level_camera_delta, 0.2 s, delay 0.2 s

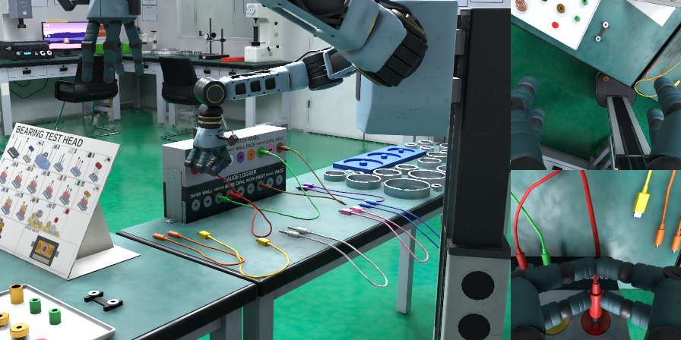R -116 410 1594, -3 100 3, -64 0 -77, 0, tips 19 -5 108, 19 6 108, -19 11 107, -19 -11 107. L -237 95 1093, 0 100 0, 20 0 98, 112, tips 19 66 131, 19 -66 131, -19 -66 131, -19 66 131. Base. Camera 538, 0 24 97, 100 0 0

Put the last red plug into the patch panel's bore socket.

R489500509500500500500t500510491i500484484m500484487r500516487 L500500500 B500500500
